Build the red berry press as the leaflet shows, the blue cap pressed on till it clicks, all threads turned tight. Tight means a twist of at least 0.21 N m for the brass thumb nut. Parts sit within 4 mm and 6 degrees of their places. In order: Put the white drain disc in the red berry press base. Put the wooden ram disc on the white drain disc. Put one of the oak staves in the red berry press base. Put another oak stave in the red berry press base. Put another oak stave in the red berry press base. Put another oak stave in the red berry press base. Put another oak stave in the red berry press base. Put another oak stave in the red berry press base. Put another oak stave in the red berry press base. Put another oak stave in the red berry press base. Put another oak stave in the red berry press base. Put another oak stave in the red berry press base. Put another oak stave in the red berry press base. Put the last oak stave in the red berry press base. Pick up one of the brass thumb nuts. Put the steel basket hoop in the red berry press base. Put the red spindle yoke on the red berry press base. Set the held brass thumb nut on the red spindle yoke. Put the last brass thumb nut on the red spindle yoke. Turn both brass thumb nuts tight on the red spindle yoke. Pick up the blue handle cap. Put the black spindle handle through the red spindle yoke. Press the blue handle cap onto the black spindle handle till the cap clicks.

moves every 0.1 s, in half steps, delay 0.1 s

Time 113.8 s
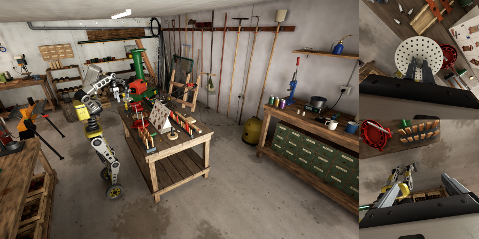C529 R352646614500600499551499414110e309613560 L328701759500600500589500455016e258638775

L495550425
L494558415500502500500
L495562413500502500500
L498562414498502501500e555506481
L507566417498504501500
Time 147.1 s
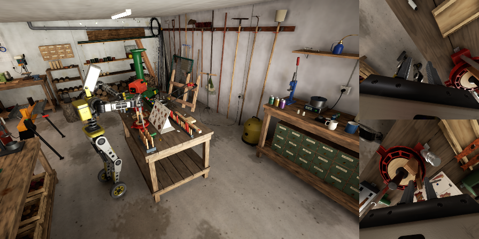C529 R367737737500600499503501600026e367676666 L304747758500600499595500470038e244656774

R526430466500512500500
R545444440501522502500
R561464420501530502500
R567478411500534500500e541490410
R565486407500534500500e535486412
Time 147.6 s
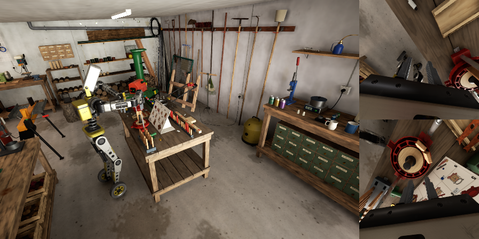C529 R379724721500600500524500597029e377670649 L304747758500600499595500470038e244656774

R563490406500534500500
R555496403500534500500
R547500399500534500500
R537506394498536501500
R528512393498536501500
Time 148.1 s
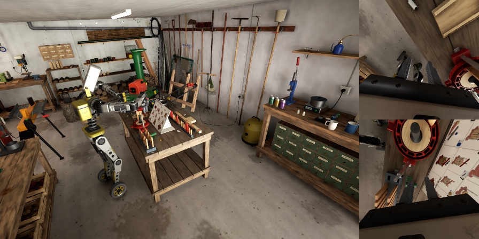C529 R393723694500600500554500584029e382669623 L304747758500600499595500470038e244656774

R517518390500536500500
R508524389500536500500
R500528390498534501500
R494530392498532501500
R493532394500532500500
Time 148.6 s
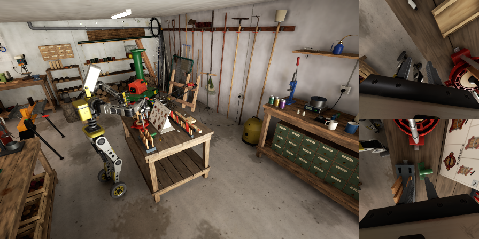C529 R395729668500600500576500565029e378671601 L304747758500600499595500470038e244656774

R493536401500530500500
R495550424498524501500
R497562450499516503500
R500566477
R502558493500502500500
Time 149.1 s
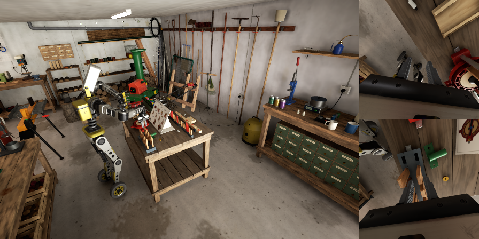C529 R394742648500600500588500547029e370670582 L304747758500600499595500470038e244656774

R500534500
R498512501
hold
hold
R500500500500500500471
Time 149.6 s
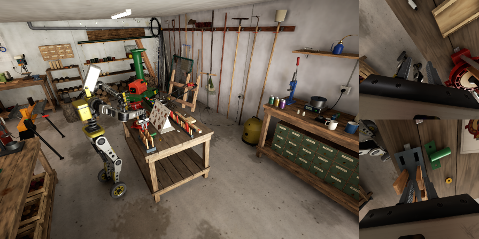C529 R393748647500600500588500547029e370672583 L304747758500600499595500470038e244656774

hold
hold
hold
R500494500
R500466500
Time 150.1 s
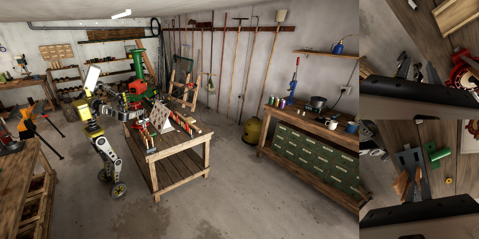C529 R393748647500600500588500547011e370672583 L304747758500600499595500470038e244656774

R497436503
R484422520500508500500e502484499
R466426543500518500500e513488519
R449444566500526500500e525494540
R438462577500532500500e532498555
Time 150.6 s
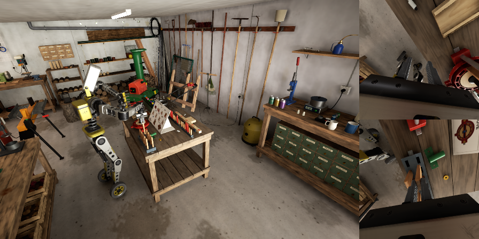C529 R389731654501600500592499539011e370669583 L304747758500600499595500470038e244656774

R433470582500534500500
R434472584501536502500
R435476588501536502500
R440482591500536500500
R444486594500536500500
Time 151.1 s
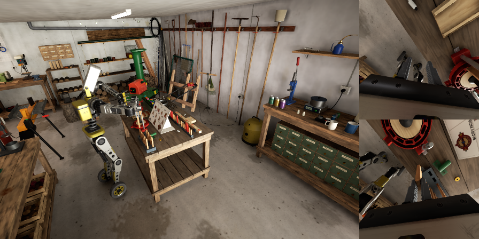C529 R371724676500600500600500508011e379669602 L304747758500600499595500470038e244656774

R449492596501536502500
R454498601501536502500
R457504602500536500500
R461510602502536499500
R466514603502536499500e478504601
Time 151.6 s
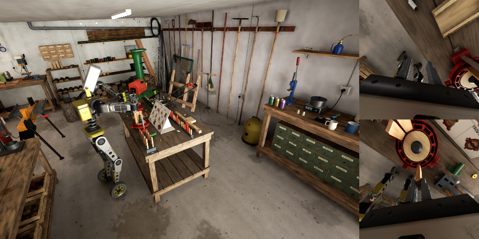C529 R358723706500600499596500472011e380671638 L304747758500600499595500470038e244656774

R467516605502536499500e468500604
R470516602502534499500
R476524578502526499500
R485528550502516499500
R495520523
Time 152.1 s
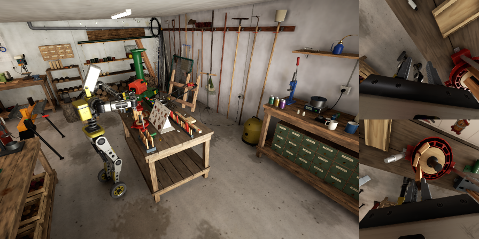C529 R350729728501600500585499448011e371673660 L304747758500600499595500470038e244656774

R500506506501502502500
R500500500
R500500500500500500500
R500502500
R497510499502500499500
R497522497503500501500
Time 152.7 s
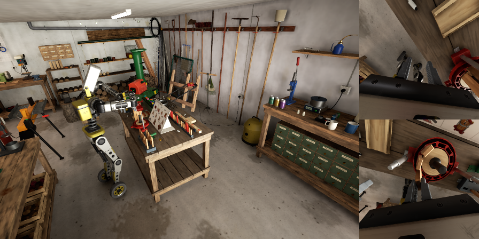C529 R350730729500600500585500447011e371674660 L304747758500600499595500470038e244656774

R497530497
R499534498
R500534500
R500532500
R500518500
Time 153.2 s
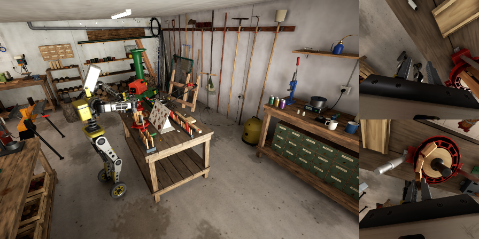C529 R350739729500600501585501447011e371679659 L304747758500600499595500470038e244656774

R500506500
hold
hold
R500500500500498500515
hold
hold
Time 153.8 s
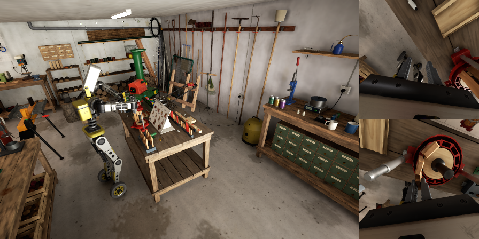C529 R350740729500600501585501447019e371679660 L304747758500600499595500470038e244656774

hold
R501482497
R502450495
R508432474500492500500
R519440440500480500503e533464442
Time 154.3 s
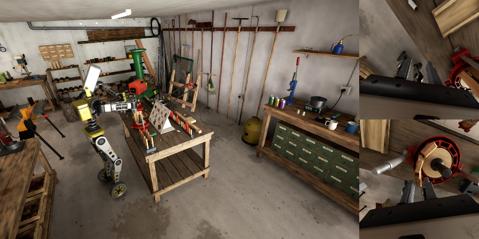C529 R350733728500600501586501448026e372676657 L304747758500600499595500470038e244656774

R533460412500472500500
R539478400498466501500
R537490394497464499500
R537496394497464499500
R539502393500464500500
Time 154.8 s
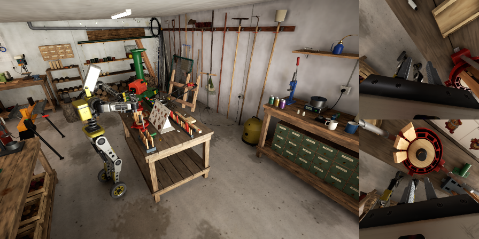C529 R358725706500600501596500471026e380672637 L304747758500600499595500470038e244656774

R539508393500464500500
R539514393497464499500
R538520396497464499500e483494391
R538526396498464501500e475488390
R538530396498464501500
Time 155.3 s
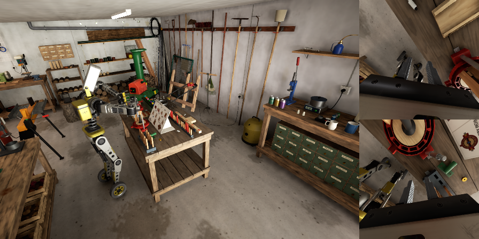C529 R368728678500600501600500504029e380671607 L304747758500600499595500470038e244656774

R537534398500464500500
R535538401499464498500
R536540403499464498500
R535542405498466501500
R528546427498474501500
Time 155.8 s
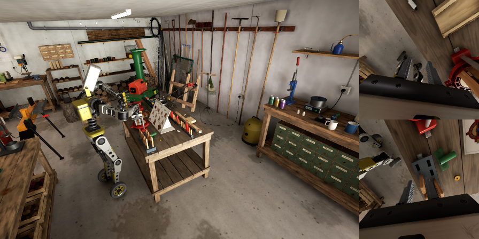C529 R379738648500600501592500539029e366668577 L304747758500600499595500470038e244656774

R513554464500486500500
R503546490
hold
R501504502
hold
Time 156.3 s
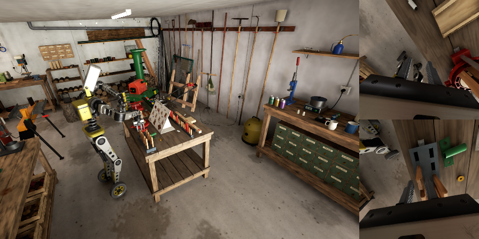C529 R381748640500600500588500548029e364668575 L304747758500600499595500470038e244656774

hold
hold
R500500500500500500471
hold
hold
hold
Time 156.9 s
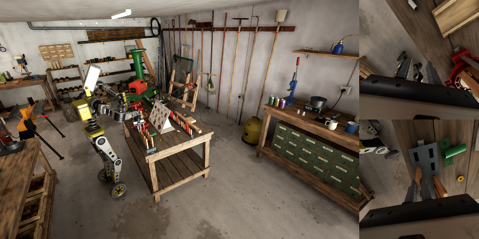C529 R381748641500600500588500548011e364669575 L304747758500600499595500470038e244656774

R500494500
R500468500
R501436502
R505414513499498498500
R510408528500496500500
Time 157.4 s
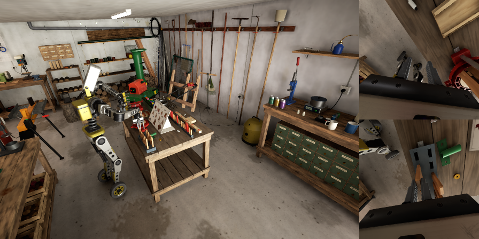C529 R382739641500600500588500548011e363667574 L304747758500600499595500470038e244656774

R517424555500490500500
R524446581498486501500
R528466598498486501500e559506592
R529476602500486500500e552498596
R527480603502484499500e542500596
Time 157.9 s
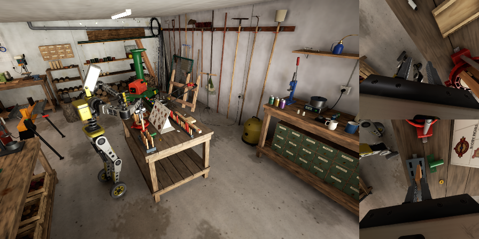C529 R387723660500600499583501556011e373668587 L304747758500600499595500470038e244656774

R522484605502482499500e535500600
R513488605499482498500e527500601
R508492607501484497500
R497498607502484499500
R486504606500482500500
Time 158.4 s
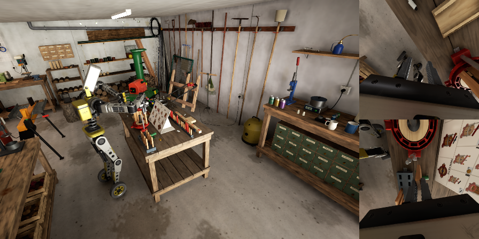C529 R391720688500600500573500569011e381668615 L304747758500600499595500470038e244656774

R477510603500482500500
R468514602502484499500
R463516600502484499500
R458518597501484497500
R457520595501484497500e468502590
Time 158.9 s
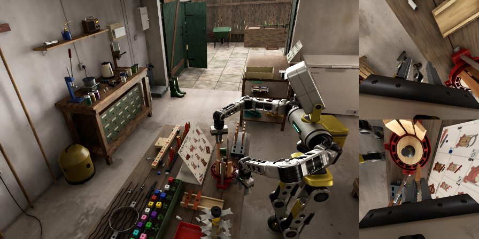C531 R548747565501600500400501490011e606694612 L572770478501600500457500590038e601680423

R460522408499486502500e461502410
R470526430500490500500
R482530452500492500500
R492520479
R498508495
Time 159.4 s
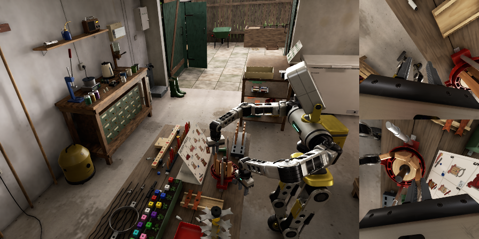C531 R541753546500600500402500480011e597696591 L572771478501600500457500590038e601680423

hold
hold
R497510503
R496522505499502497500
R497530503
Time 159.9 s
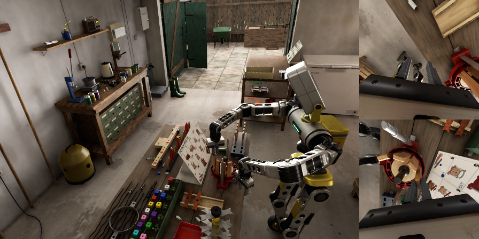C531 R540756546501600500402501481011e597698590 L572771478501600500457500590038e601680423

R498532499
R500534500
R500532500
R500518500
R500506500
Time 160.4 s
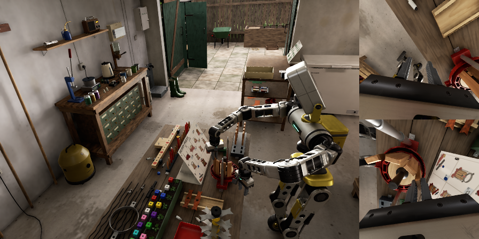C531 R540764546501600500402501481011e597702589 L572771478501600500457500590038e601680423

hold
hold
R500500500500500500515
hold
hold
hold
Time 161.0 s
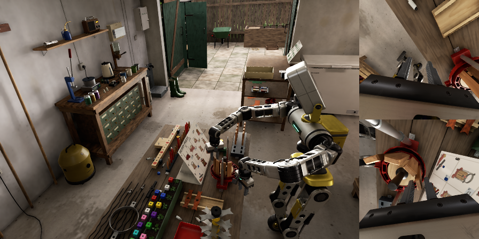C531 R540764546501600500402501481026e597702589 L572771478501600500457500590038e601680423

R499482502
R500452504
R506430520500504500503
R514428548500508500500e511458553
R519440576499512502500e521464575
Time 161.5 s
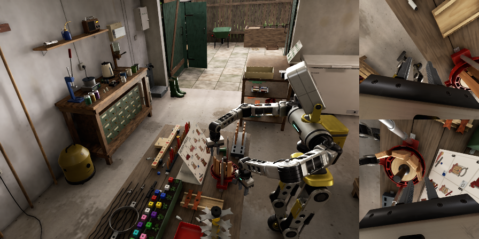C531 R541752551501600500401501484029e598695595 L572771478501600500457500590038e601680423

R525456592500514500500
R533474598500516500500
R540484597500516500500
R550498594500516500500
R557508589500516500500
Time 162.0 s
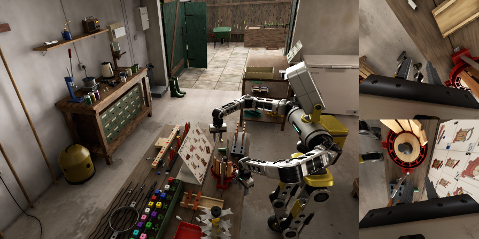C531 R549744574500600499400500496029e606692613 L572770478501600500457500590038e601680423

R563516585501516498500
R566520582501516498500e571504567
R566522582500514500500e577498563
R569522581500514500500
R569522581501516498500
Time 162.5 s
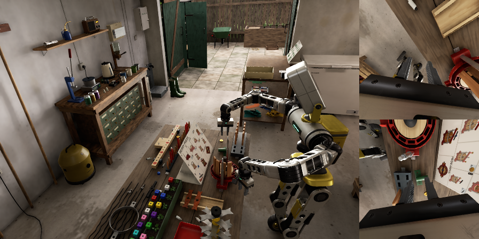C531 R567749596499600500401499511029e626694633 L572771478501600500457500590038e601680423

R567522580501516498500
R567522580500516500500
R566522582500514500500
R565524579500514500500
R564528577501514498500
